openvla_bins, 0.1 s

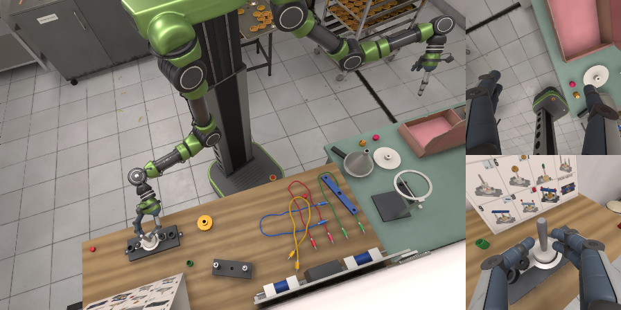R -357 324 1108, -16 99 6, -97 -17 17, 26, tips 0 -22 145, 12 21 147, -12 21 146. L 841 -340 1223, 15 49 86, -18 87 -47, 126, tips 0 75 145, 12 -74 147, -12 -74 147. Base. Camera 2047, -10 -49 -87

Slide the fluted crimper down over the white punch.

133 122 128 132 129 128 70 128 126 128 128 130 128 128 130 128 128 128 128 128 128 128 255 128 128 128 128 128 128 128 128 128 128 128 128
